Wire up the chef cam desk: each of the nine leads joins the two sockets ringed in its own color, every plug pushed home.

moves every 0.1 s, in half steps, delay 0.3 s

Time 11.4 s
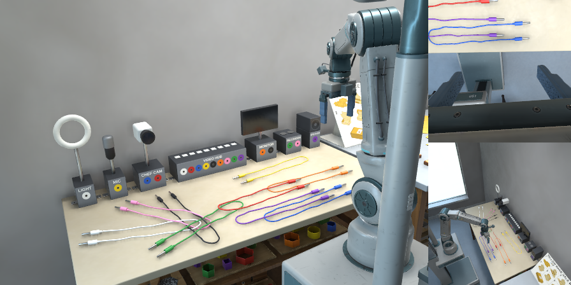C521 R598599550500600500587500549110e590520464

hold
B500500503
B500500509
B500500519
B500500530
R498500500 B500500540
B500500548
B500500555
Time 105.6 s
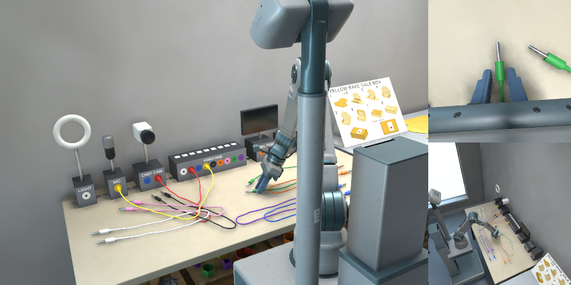C521 R532673570452588497494500600022e568553518

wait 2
R500486500
R498468502500502500500
R495446511500510500500
R493434521500522500500
R491436536500538500500
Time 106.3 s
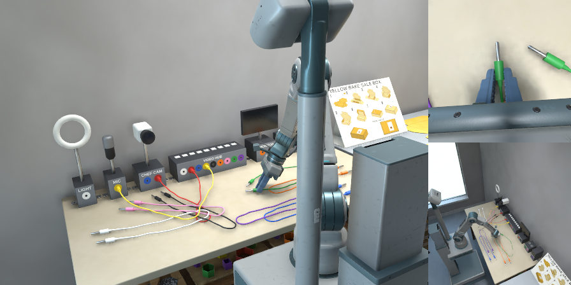C521 R532670570452588497494500600012e568551516

R487444548500552502500
R484454559500558502500
R483464563500558502500
R483482567500560502500
R482496571500560502500
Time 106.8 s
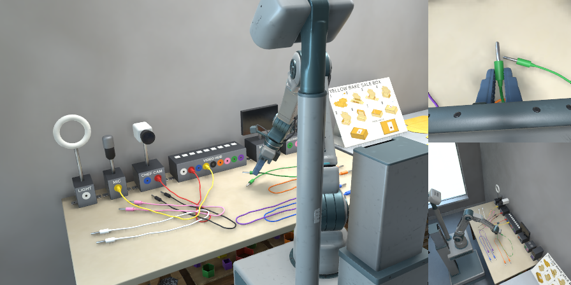C521 R530655581454588515531500595012e564546506

R482514571502560500500
R481526567502558500500
R482530559502554500500
R486530555502548500500
R485532549502536500500
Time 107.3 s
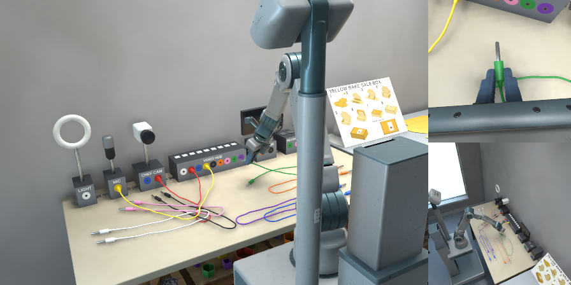C521 R524656601469587538579500562012e555548510

R484532543500522500500
R486524532500510500500e467524525
R493514519e482516517
R497506507
R500502502
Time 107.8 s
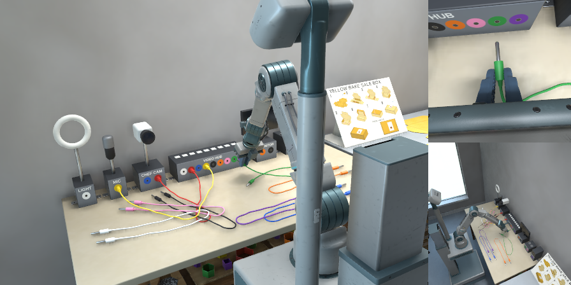C521 R521663611479587545591500542012e542555518

hold
hold
R497500507
R494500513
R492500517
R493498519
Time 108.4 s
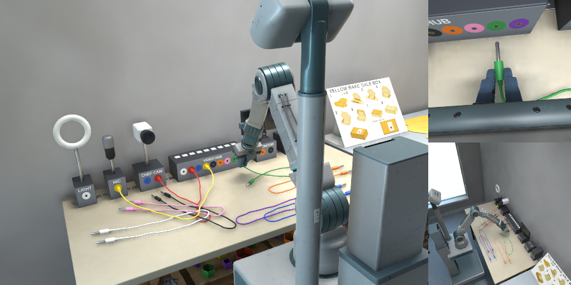C521 R520664613479587545591500542012e542557519

R492500517
R494500513
R495500511
R495498511
R494500515
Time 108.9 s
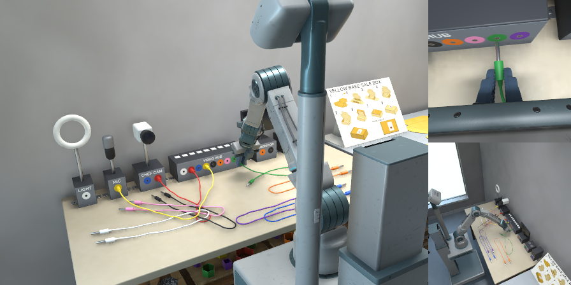C521 R518664617479587545591500542012e539559522

R492500517
R491498520
R489498522
R488498526502500502500
R488500526
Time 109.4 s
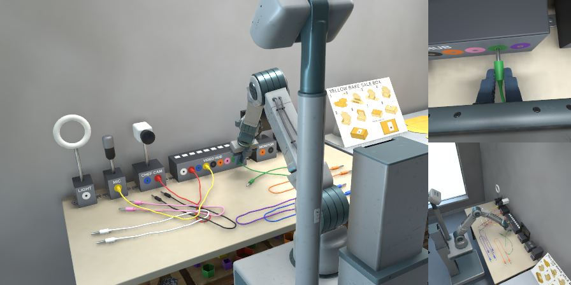C521 R517664621479587544591500542012e537561524

R486498530
R485500535
R486498528
R488498526
hold
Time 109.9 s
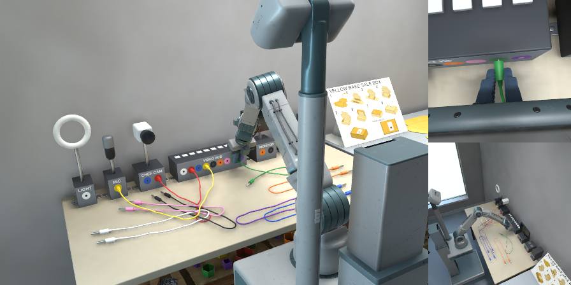C521 R515664625479588543591501542013e536565527

hold
R494498513
R497498505
R498500502
hold
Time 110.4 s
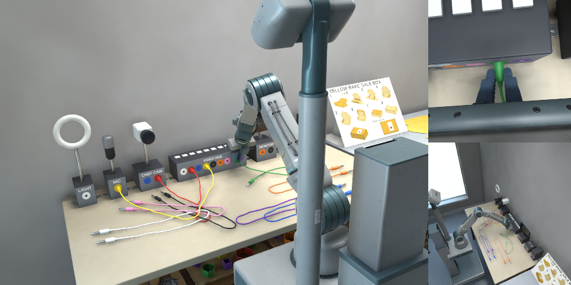C521 R515664625480588543591501542013e535565527

hold
R497498505502500502510
hold
hold
hold
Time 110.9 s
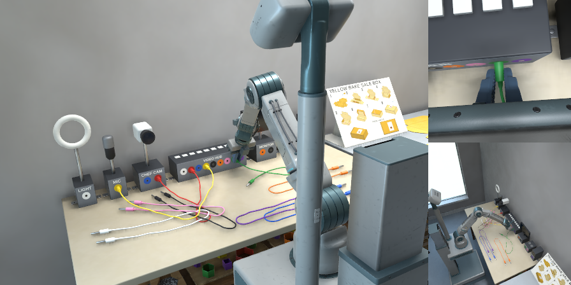C521 R514664625479587544591500542023e536564526

R502498498
R503488493
R508474487
R513462476500490500500
R516458467500476500500
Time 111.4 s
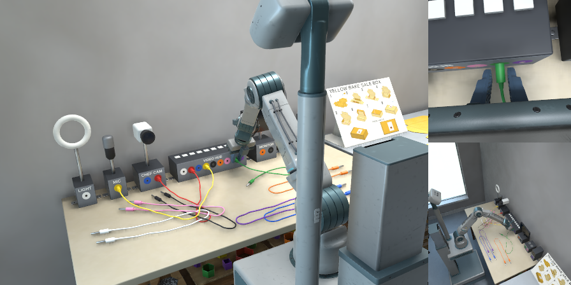C521 R514663625479587545591501542022e536563526

R518466469500460500500
R514476474500448498500e555486500
R513486476498442498500e550496509
R510486474498440500500e548500511
R514488474500440500500
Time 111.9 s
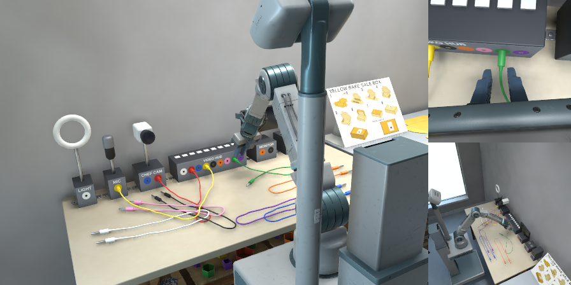C521 R519654617466587536573500568022e548557522

R515490476500440500500
R512492474500440500500
R514490474500440500500
R514492474500440500500
R514494474498442500500
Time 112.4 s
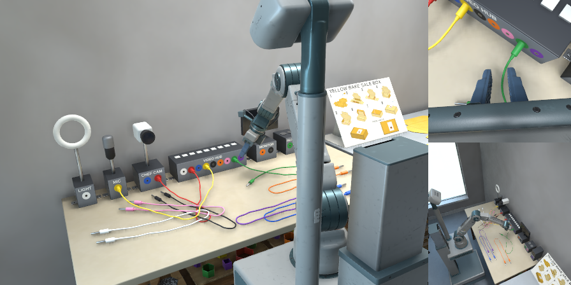C521 R522651610452587513526500596022e558558525

R514494474498442500500
R514494472500440500500
R514494472500440500500
R514496472500440500500
R516498471500442500500
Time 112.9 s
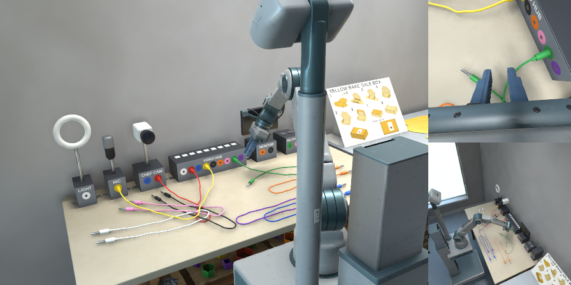C521 R526649604452587489478500597022e564562531

R514502472500442500500
R513506476500446500500
R509510479500452498500e486516514
R508514483500462498500
R504518485500470500500
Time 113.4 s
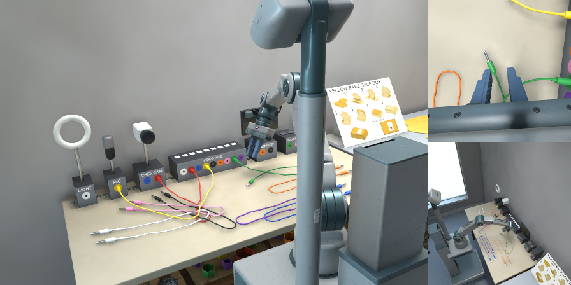C521 R530649596466587465428500569022e565567535

R503520492500480500500
R499518496500490500500
R498510498
hold
hold
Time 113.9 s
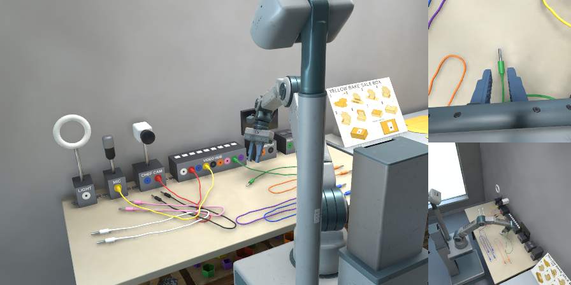C521 R530654594474587459415500553022e562570538

hold
R498508498
R498518498
R495534497
R495546495498498500500
R495554493
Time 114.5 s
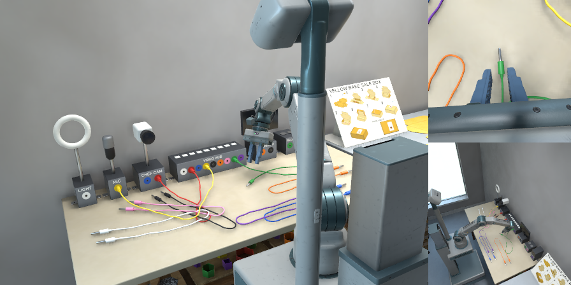C521 R530655593474587459416500554022e562571538

R495556493
R495550491
R495540493
R495528495
R497518496
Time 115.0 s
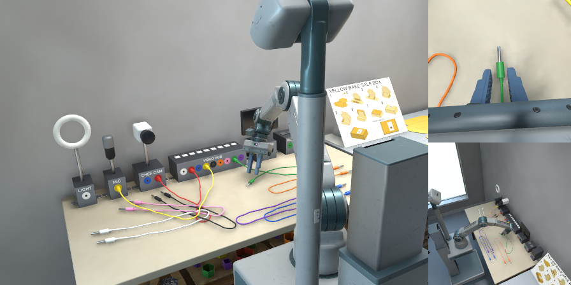C521 R529669592474587457415500553022e562575542

R500508498
hold
hold
R500500500500500500477
hold
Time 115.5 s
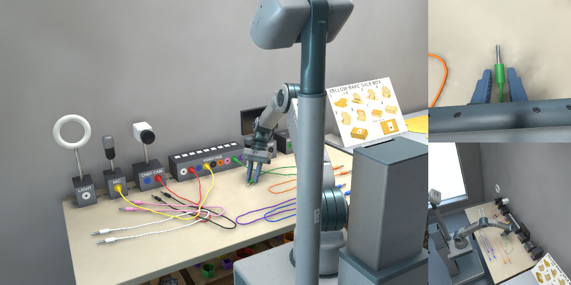C521 R528673591474587457415500553022e562576543

hold
hold
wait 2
R503488493
R507472489500502500500
R516450488500506500500
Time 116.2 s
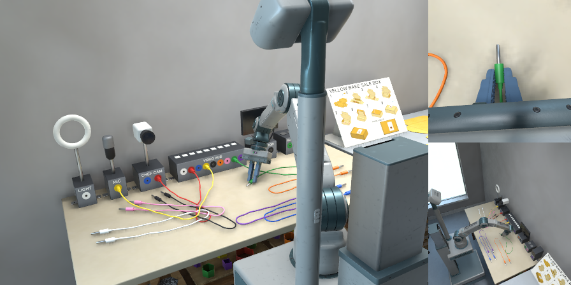C521 R528673591474587457415500553013e562576543

R527436492500514500500
R542432508500532500500
R548438525498548500500
R552452539498554500500
R553462543500556500500e522484483
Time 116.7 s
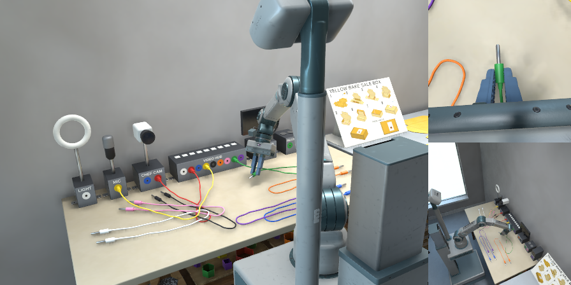C521 R535659590467587463425500566013e566568536

R551472545500558502500e520486485
R553480547500558502500
R555488549500556500500
R555490549500556500500
R553494549500556500500
